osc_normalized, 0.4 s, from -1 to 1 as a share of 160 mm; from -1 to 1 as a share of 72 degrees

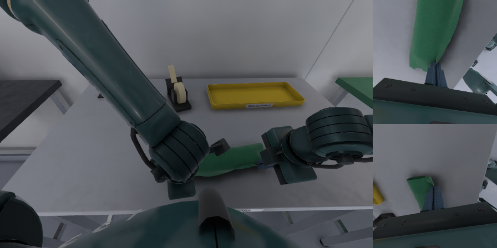R 341 -163 30, 30 9 -95, -91 -27 -31, 2. L 281 56 31, 30 9 -95, -91 -27 -31, 2. Base. Head 8 45. Camera 110 11 390, 70 10 -71, 14 -99 0

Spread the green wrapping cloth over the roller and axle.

[-0.025, -0.008, 0.031, -0.009, 0.020, 0.000, 0.60, -0.029, -0.013, 0.025, -0.002, 0.015, -0.001, 0.33, 0.000, 0.000, 0.000, 0.000, 0.000]
